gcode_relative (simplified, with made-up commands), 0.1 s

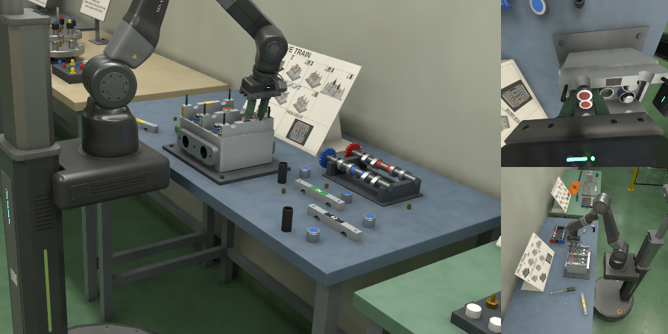R 455 -95 142, 0 25 -97, -100 2 0, 29. Base. Camera -647 -1530 695, 57 74 -36, 81 -59 5

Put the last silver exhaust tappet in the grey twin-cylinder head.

G91 G1 X0.1 Y-0.1 Z-1.5 A0.0 B0.0 C0.0 S18.9
